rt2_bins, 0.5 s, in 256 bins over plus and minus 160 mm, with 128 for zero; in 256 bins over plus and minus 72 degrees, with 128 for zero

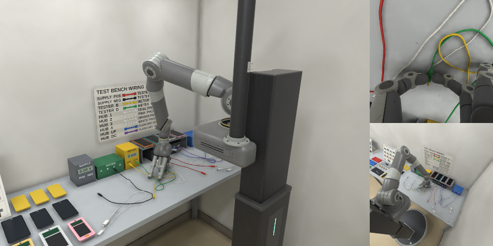R 536 18 5, -2 4 -100, -45 89 5, 6, tips 0 -19 157, 30 116 164, 0 10 160, -30 115 166. Base. Camera -559 854 721, 71 -64 -30, -67 -74 1

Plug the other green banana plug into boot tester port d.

0 136 134 132 128 128 128 255 128 129 128 128 121 133 128 127 128 128 121 132 128 128 128
